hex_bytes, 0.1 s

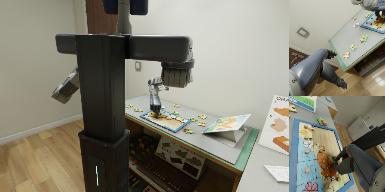R 108 477 1003, 0 100 -2, 13 -2 -99, 0, tips 14 36 124, 16 58 126, 7 45 63, -10 43 56, -22 41 51. L -298 325 1160, 3 100 2, -76 4 -65, 96, tips 15 12 123, 21 -106 124, 4 -106 125, -13 -107 122, -28 -104 102. Base. Camera 518, 1 32 95, 100 -4 0

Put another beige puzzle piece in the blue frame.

8037F9804800800800FFF80580E7FB8067F37FA800800800800800800800800800800800800800800800000800800800800800800800800800800800800800800800800800800
